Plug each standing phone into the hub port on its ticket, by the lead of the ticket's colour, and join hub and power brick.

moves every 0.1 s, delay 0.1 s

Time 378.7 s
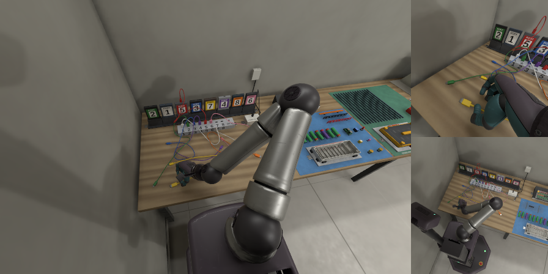C552 R467679330459589481459500591013t518527607i517566608m507544574r490540566l478539560e562574338

hold
hold
R500500499
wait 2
R497503498500501500500
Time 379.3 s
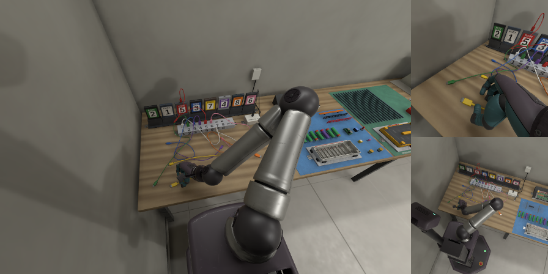C552 R467680329457588481461501592013t518527607i517566608m507544574r490540566l478539560e564577339

R493508496500503500500
R488515494501505500500
R486520492501506500500
R488521493501505500500
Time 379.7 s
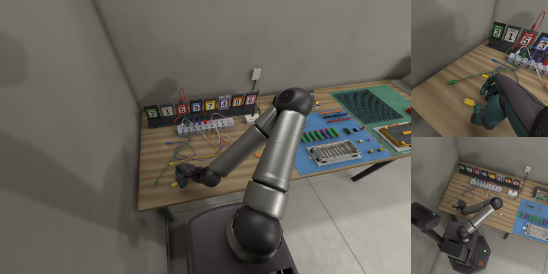C552 R466682329457588482463501593013t518527607i517566608m507544574r490540566l478539560e561580342

R492520494500504500500
R496515496
R499511498
R500506499
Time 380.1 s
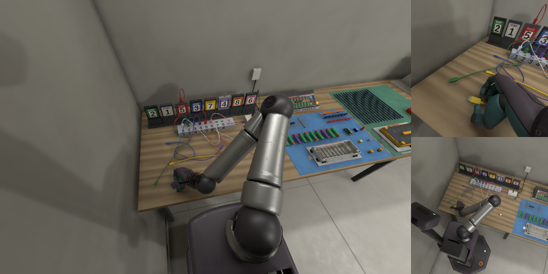C552 R462688327456588485468500595013t518527607i517566608m507544574r490540566l478539560e555592349

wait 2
Rt499501500
hold
Rt499501499
Rt500505499i501495500
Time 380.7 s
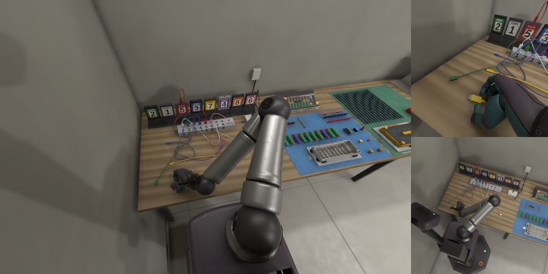C552 R462690327456588485468501595013t518527607i517566608m507544574r490540566l478539560e554592349

R500501499
R500501499t500504500i500495500
R500501499i500495500
Ri500495500
